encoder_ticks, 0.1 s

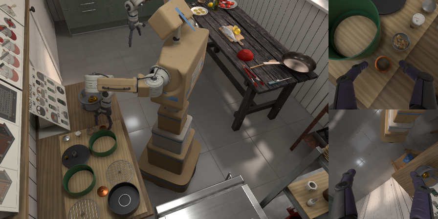R joints 132 18 -106 97 -84 39 75, 371 -175 1237, 0 0 -100, 0 100 0, 126, tips 0 -74 146, 0 74 147. L joints 95 26 -131 107 -78 -15 -14, 344 378 946, 6 46 -89, 99 -12 0, 73, tips 0 45 146, 0 -44 147. Torso joints 627. Base. Camera -332 1029 2148, 24 -60 -77, -92 -39 2
3554,2251,840,3147,1091,2494,2901,126,0,-74,146,0,74,147,3128,2345,560,3269,1159,1876,1883,73,0,45,146,0,-44,147,627,0,0,2048

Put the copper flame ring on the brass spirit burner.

3554,2251,840,3147,1091,2494,2901,126,0,-74,146,0,74,147,3120,2343,559,3260,1164,1871,1880,68,0,39,146,0,-39,147,627,0,0,2048
